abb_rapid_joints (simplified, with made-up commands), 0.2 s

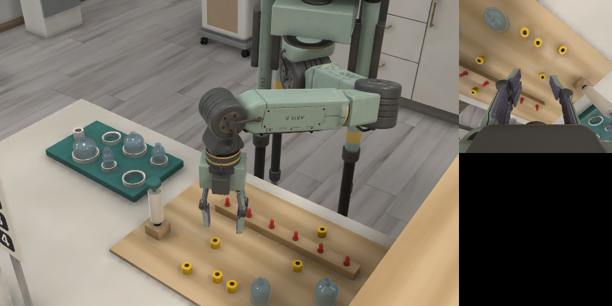R joints -39 106 79 86 74 101 118, 764 -62 118, -1 0 -100, 19 -98 0, 54. Torso joints 619. Camera 1576 190 883, -78 -23 -58, -28 96 0
MoveAbsJ [-38.7,106.2,79.4,86.2,74.0,101.4,118.4], v10, fine, tool0;
g_MoveTo 53.7;
Set_torso [618.8];

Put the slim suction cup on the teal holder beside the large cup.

MoveAbsJ [-38.6,105.8,81.1,77.4,76.4,101.7,123.6], v300, fine, tool0;
